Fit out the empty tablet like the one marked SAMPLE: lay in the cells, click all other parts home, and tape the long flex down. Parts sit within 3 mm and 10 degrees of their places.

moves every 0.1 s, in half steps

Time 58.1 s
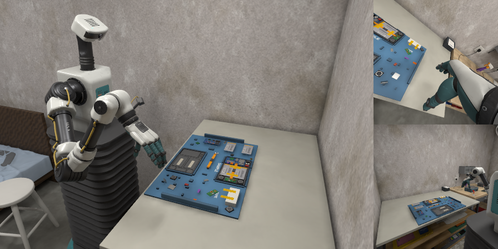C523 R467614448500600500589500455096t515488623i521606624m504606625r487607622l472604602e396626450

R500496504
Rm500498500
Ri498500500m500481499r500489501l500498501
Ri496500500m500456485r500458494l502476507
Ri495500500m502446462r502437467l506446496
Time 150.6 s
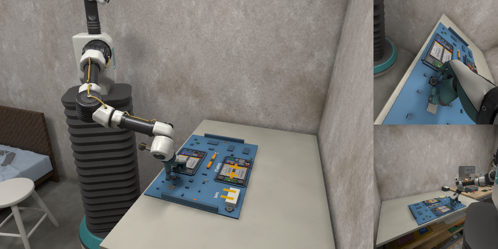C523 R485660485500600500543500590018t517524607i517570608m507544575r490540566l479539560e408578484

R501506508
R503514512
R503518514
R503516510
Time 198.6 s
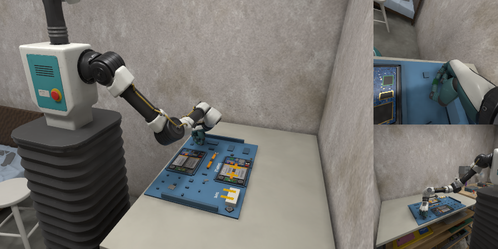C523 R515665568500600500446500584007t517531606i518561608m507544574r490540566l479539560e481607488

Rm500500497r500500497l500500498
Rt500504499m500500497l501500497
R498494500i501496499m500500497r500500497
R498490500t501504499i501495499m500500497r500500497l501501498
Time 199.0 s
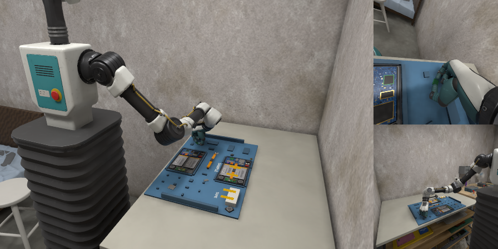C523 R515665568500600500446500584006t517532606i518562607m507544571r490540563l479539557e481607488

R498480500t501505498i501494498m500500497l500501498
R496470500500502500500t501506497i501493497m500500497r500501497l500501498
R496462498500510500500t500508497i501492497m500500497l500500498
R494460494500520500500
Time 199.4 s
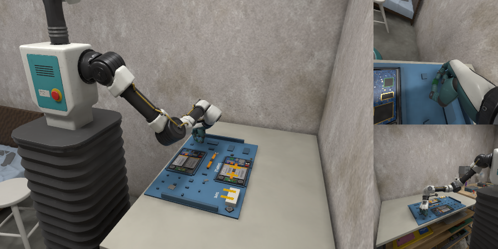C523 R515660568500600500449500586006t518531607i518561608m507544566r490541559l479540554e482606485

R491472487500534500500t500509496i501492496m500500497r500501498l500501498
R489484481500548500500
R485494477500564500500
R482496475500574500500m500501499r500501498l500501499
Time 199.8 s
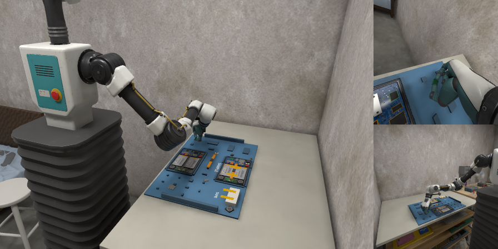C523 R513657565500600500477500597006t518531607i518561608m507544564r490542558l478541552e482605472

R480496475500580500500
R480496475500580500500
R482496475500580500500
R484498475500580500500
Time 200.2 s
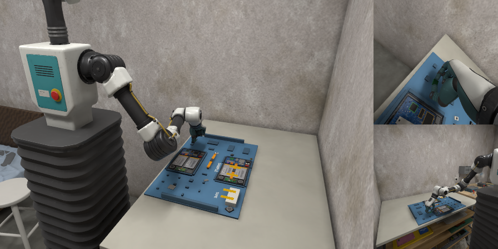C523 R509657559500600500531500595007t518531607i518561608m507545563r490542556l478542551e473609462

R484500475500582500500
R484500475500580500500
R484500475498582500500
R484498475498582500500
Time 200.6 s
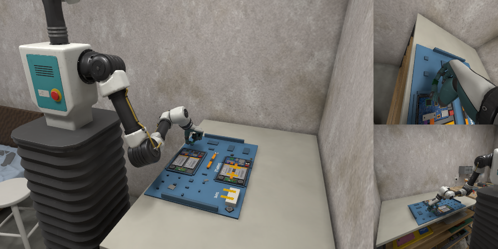C523 R506657554500600501577500564007t517531607i518561608m507545563r490542556l478542551e457618464

R484498475498580500500
R482500475498580500500
R484502475498580500500
R484502475498578500500
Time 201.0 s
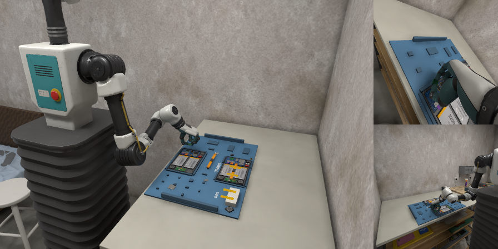C523 R503656549500600501599500514007t517531607i518561608m507545563r490542556l478542551e443624474

R485508477496572502500
R485514481498562502500
R489516487498546502500
R493514492498530500500
